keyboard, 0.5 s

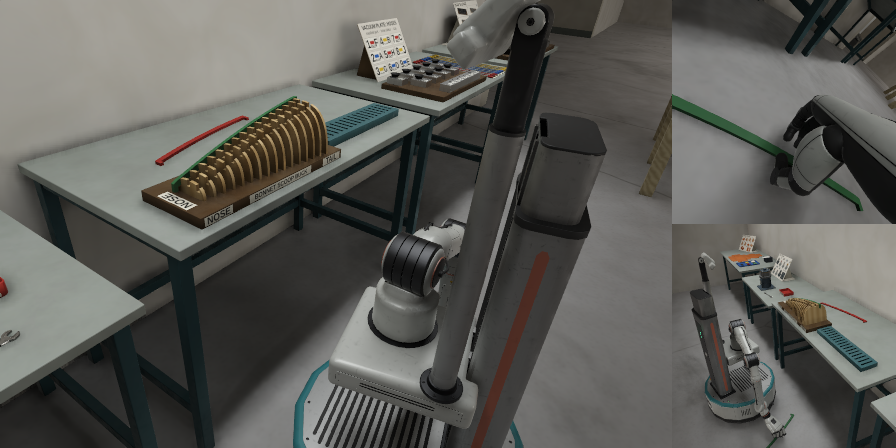R 426 1360 1335, 1 100 4, 11 -4 99, 13, tips 24 42 155, 25 92 157, 9 62 105, -14 57 94, -30 56 85. Base. Camera 1381, 3 51 86, 100 -6 0

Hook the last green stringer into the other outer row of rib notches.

> f12 w1 k1 e1
